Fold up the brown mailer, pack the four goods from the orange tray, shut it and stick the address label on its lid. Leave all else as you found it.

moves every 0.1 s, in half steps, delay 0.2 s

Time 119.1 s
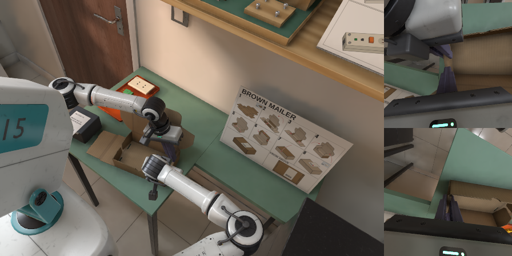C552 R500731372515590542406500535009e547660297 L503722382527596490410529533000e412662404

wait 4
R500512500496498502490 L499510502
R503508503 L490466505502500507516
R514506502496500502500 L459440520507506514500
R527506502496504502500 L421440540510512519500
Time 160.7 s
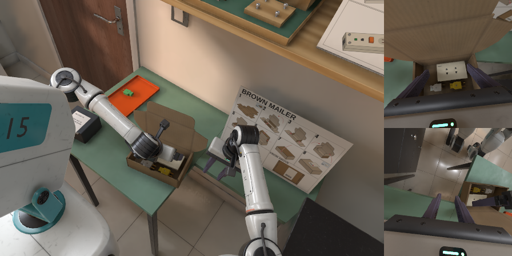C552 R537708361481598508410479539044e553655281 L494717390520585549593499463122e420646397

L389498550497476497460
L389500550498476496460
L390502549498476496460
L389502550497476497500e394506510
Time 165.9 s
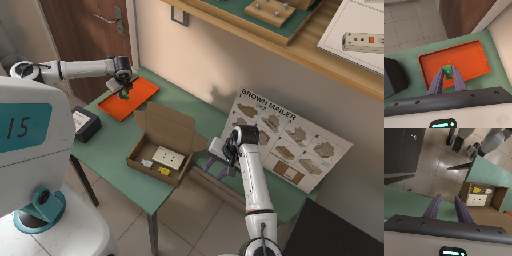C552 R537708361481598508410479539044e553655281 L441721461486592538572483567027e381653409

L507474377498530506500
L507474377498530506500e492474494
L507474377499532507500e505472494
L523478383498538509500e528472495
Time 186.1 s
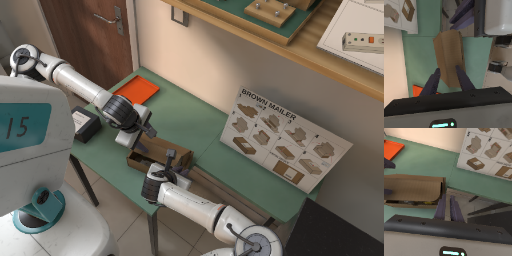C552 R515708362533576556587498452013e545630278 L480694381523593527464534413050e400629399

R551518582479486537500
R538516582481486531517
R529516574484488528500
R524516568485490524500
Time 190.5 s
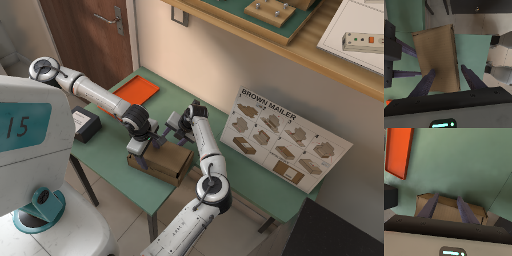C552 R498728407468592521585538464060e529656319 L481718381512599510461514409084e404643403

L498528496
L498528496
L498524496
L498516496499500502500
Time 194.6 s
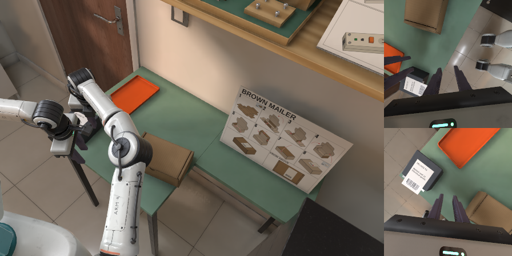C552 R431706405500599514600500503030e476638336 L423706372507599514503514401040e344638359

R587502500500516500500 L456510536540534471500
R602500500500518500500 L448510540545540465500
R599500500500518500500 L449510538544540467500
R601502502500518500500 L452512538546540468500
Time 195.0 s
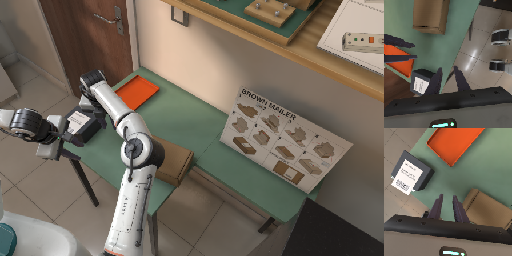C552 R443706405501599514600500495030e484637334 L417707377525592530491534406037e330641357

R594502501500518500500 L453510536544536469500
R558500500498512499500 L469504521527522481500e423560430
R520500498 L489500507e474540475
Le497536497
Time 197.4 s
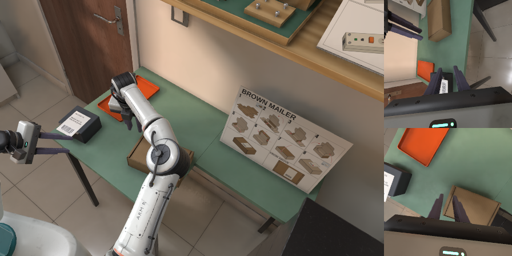C552 R464706405503599514598500482030e499636330 L406709385557569546478566428037e314711334

R526500501500504500500 L487504512511510491500e526552451
R565500500500512500500 L464512530529526478500e464546394
R587500500500516500500 L447520541540534471500e430526372
R585500502500516500500 L440520546542532472500e426498392
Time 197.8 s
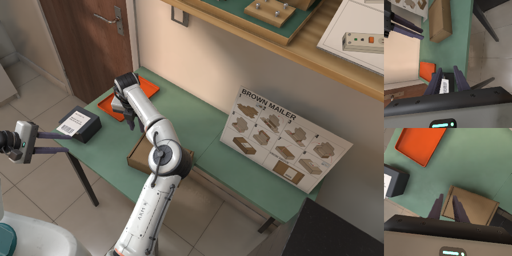C552 R469707405503599513598500479030e500636330 L404710387563563546477571434037e325724329

R581502501500514500500 L439520548540530474500e453494431
R581504501500514500500 L437520549539530473500e497508469
R581502501500514500500 L439520550539530473500e529518506
R562500501500512500500 L456514536531524479500
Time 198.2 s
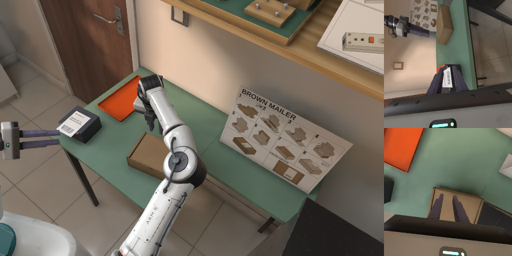C552 R487707404504599513595500468030e509637326 L391715397585533541482591463030e312726307

R530502499 L481506516516510490500
hold
hold
hold
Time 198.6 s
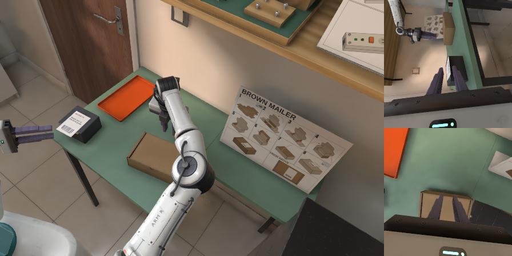C552 R498707404505599513592501461030e514638323 L383717404593515534491598482030e317729309

hold
hold
R498498499
hold
hold
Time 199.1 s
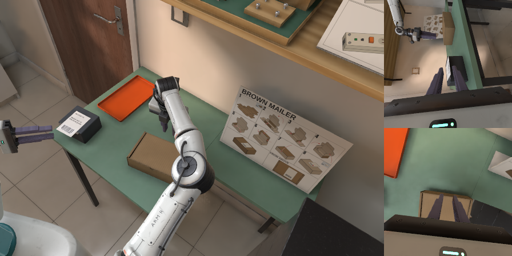C552 R498707404505599513592500462030e514638323 L383718403593515534491598482030e317729309

hold
L520502507
L541504514
L545504518
L541502517
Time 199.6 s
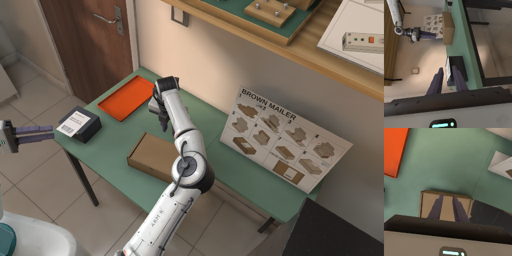C552 R498707404505599513592500462030e514638323 L385718404593515534491598482030e318729309

L526502509
hold
L500500500
L500500500500500500471
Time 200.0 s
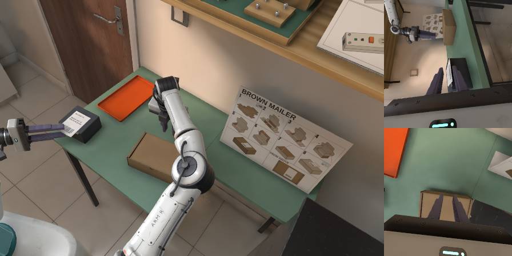C552 R498707404505599513592500462030e514638323 L394718407593515534491598482030e321730313

hold
hold
hold
hold
hold
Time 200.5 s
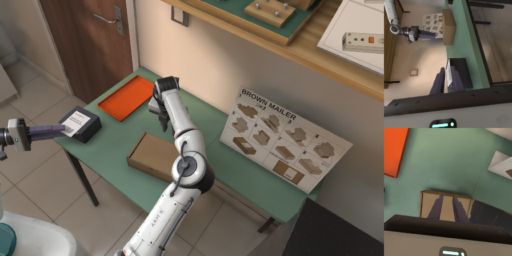C552 R498707404505599513592500462030e514638323 L394718407593515534491598482008e321730313

hold
hold
L497486497
L495470490
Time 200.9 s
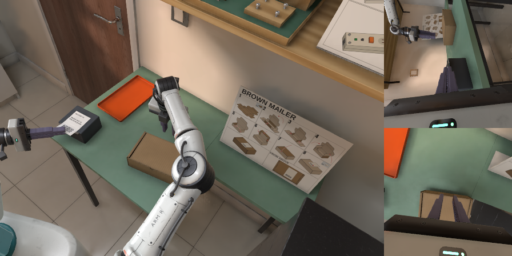C552 R498707404505599513592500462030e514638323 L394718407593515534490598482000e321730313

L490456484
L497450479
L525454474
L556464471
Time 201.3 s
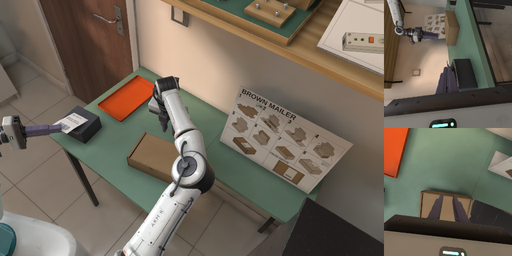C552 R498707404505599513592500462030e514638323 L393711405593515534491598482000e319728313

L581480472500498500500e524514502
L597490475e537520503
L603494475501498498500e542520507
L604496473500498500500e546518508
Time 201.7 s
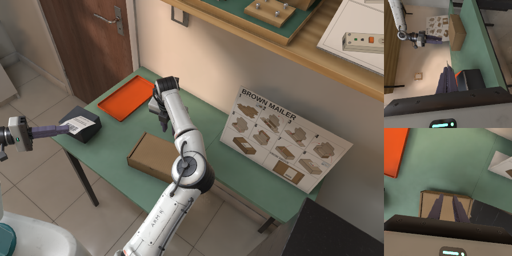C552 R498707404505599513592500462030e514638323 L406705398592516535490598481000e320729313

L604498473500498500500e553518511
L603496475500496500500e562518511
L603500475e572520508
L604500476500498500500e577516505
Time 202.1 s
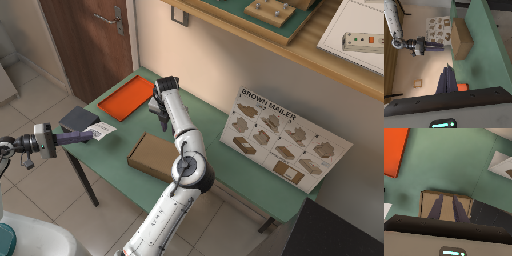C552 R498707404505599513592500462030e514638323 L429704392592515537491598481000e330733315

L603504477500498500500e581514501
L603504477500498500500e585512496
L603506477500498500500e586508492
L603508477e586502489
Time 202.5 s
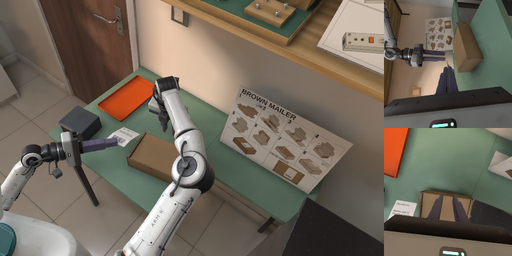C552 R498707404505599513592500462030e514638323 L453704387591515538492598481000e347737316

L603506477500498500500e585498483
L603506477e581492485
L603506477500498500500e563486503
L595506478e543482521
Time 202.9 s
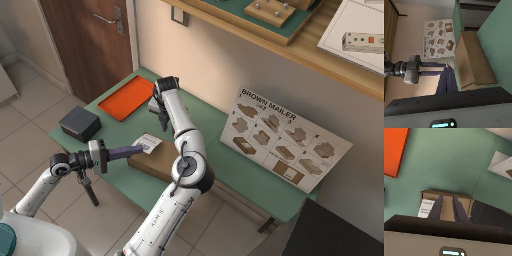C552 R498707404505599513592500462030e514638323 L476706381591515540492598481000e367737313

L556504487500498500500e523488517
L517502496e505496507
hold
hold
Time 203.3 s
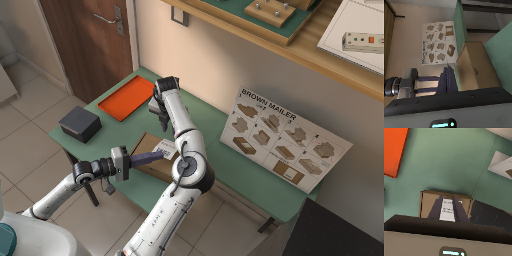C552 R498707404505599513592500462030e514638323 L492707377590515541492598481000e377734315

L499502502
hold
R501506496497500500500 L499508502
R503516484493500502500 L498520499
R505522475489500504500 L498530496
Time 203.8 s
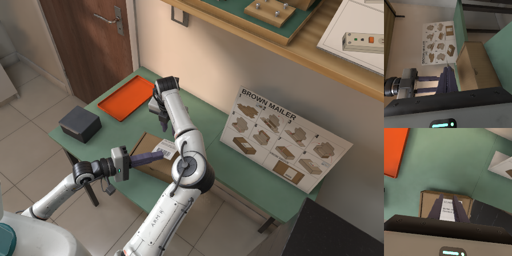C552 R498707404505599513592500462030e514638323 L492707378590515541493598481000e377734315

R506524474488500505500 L498532493
R505524475489500504500 L496534492
R505524475489500504500e504506498 L496532492
R504528480492500504500 L498522493
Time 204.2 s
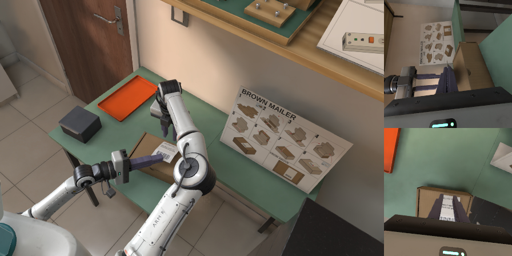C552 R499711400502600506592500462030e516640323 L492712377590515541492598481000e375736313

R500532487 L498510496
R499536492
R498536496
R497528497 L500498500500500500514
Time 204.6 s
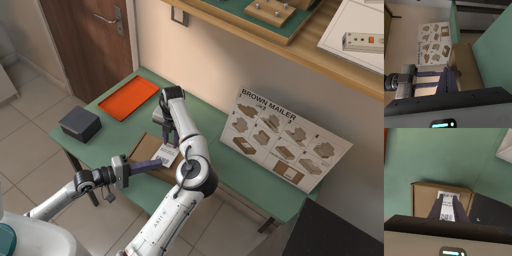C552 R499717395500600500592500462030e517642323 L491717375590515541492598481000e372737311

R498514499
L500494500
L500492500
L493492496500500500500
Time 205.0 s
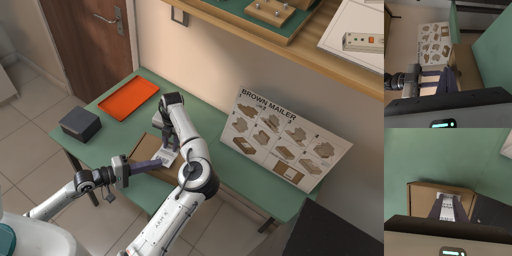C552 R499722395501600501592500461030e518643323 L491717375590515541492598481000e372737311

L479494490
L466498487
L465496486
L475498489
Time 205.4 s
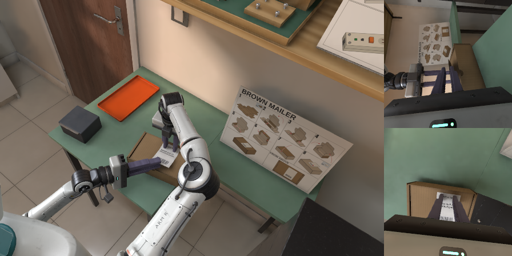C552 R499722395501600501592500461030e518643322 L489715374590515541492598481014e371738311

L490500497
hold
L502500501
hold
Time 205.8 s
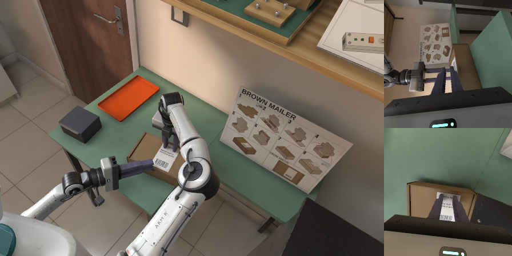C552 R499722395501600501592500461030e518643322 L483715372590515541492598481014e367739309

R498502496 L480496514
R497486495 L441490539
R495478488 L412482554500500500530e427490540
R489482475 L404476555
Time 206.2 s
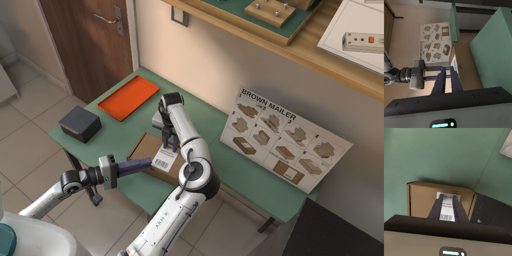C552 R499722394500600501592500461030e518643322 L480714374590515541492598481014e365739310

R487492466 L405470550
R484498463 L406462546
R488508471 L427466533
R495526485 L467484514
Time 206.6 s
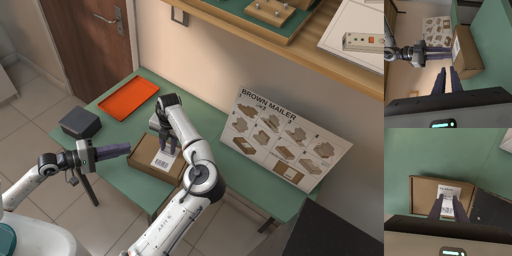C552 R496719389500600501592500462030e521640319 L459708386590515541492598481014e348735319

R500530497
R502518501
R500498500
R500482500
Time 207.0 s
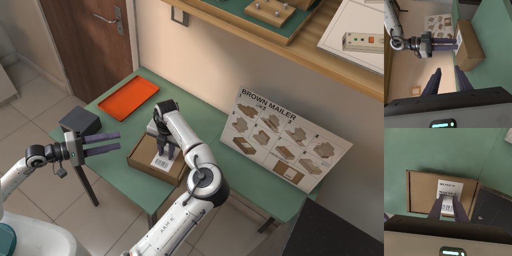C552 R495722386500600501592500461030e523641317 L452704389590515541492598481044e339732323

R493474484
R479484451e518476473
R479506445
R489526472
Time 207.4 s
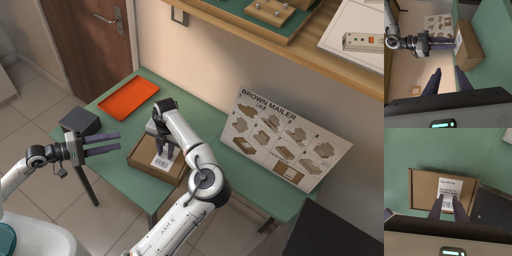C552 R494719383500600501592500462030e524639316 L452705389590515541492598481044e340732323

R498528493
R500516500
R501482498499500502530
R508438496
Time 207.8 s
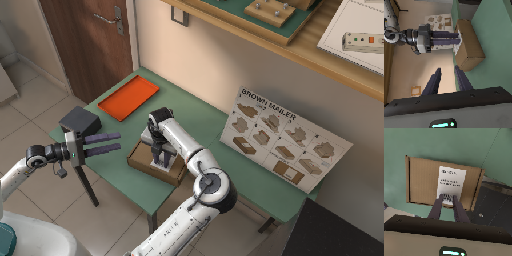C552 R492722377500600501592500462030e527638313 L452705389590515541492598481044e339732323

R525408489
R548414475
R568426466
R576432463e529482444
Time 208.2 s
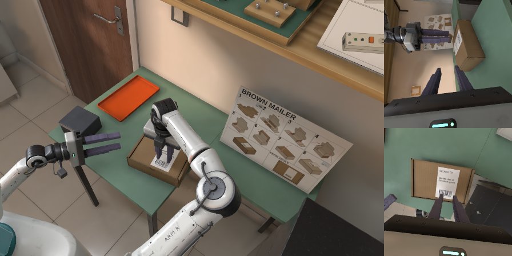C552 R495709375500600500592500462036e528634309 L452705389590515541492598481044e339732323

R575434461
R575434461
R559450471
R527478486
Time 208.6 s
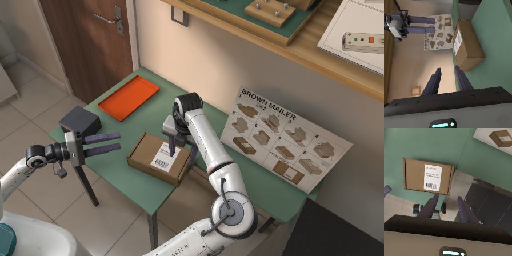C552 R512693366499600501592501462060e535631296 L452705389590515541492598481044e339732323

hold
hold
hold
hold
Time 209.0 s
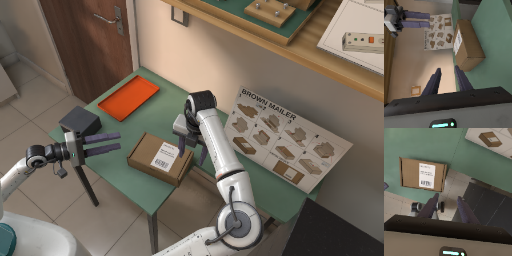C552 R517689364500600500592500462060e537631291 L452705389590515541492598481044e340732323

L467476496500500500516
L433452493
L420444489e441478502
L427448490
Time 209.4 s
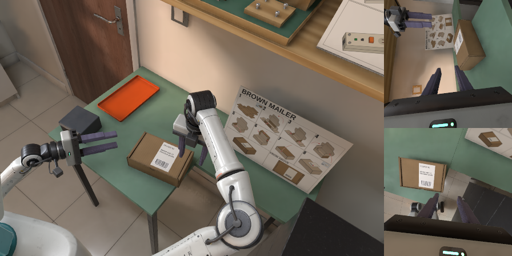C552 R517689364500600500592500462060e537631292 L447701389590515541492598481044e337731323

L458468493
L486488498
hold
L502500501
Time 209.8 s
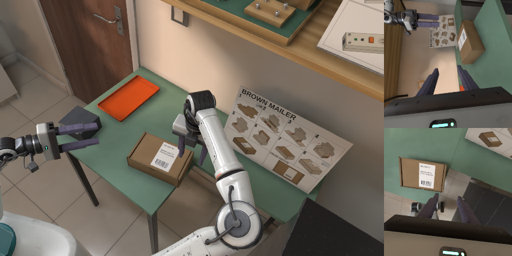C552 R517689364500600500592500462060e537631292 L435692387590515541492598481060e326727324

hold
hold
hold
hold
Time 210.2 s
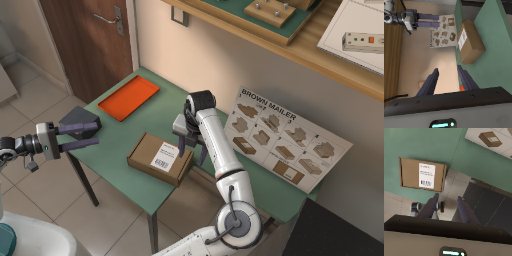C552 R517689364500600500592500462060e537631292 L435692387590515541492598481060e326727324

hold
hold
hold
hold
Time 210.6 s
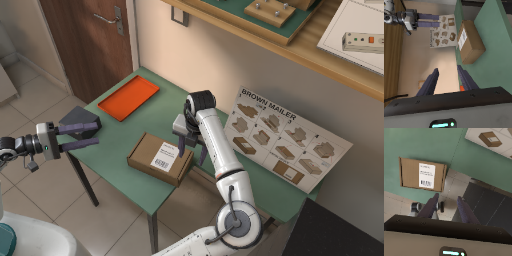C552 R517689364500600500592500462060e537631292 L435692387590515541492598481060e326727324

done
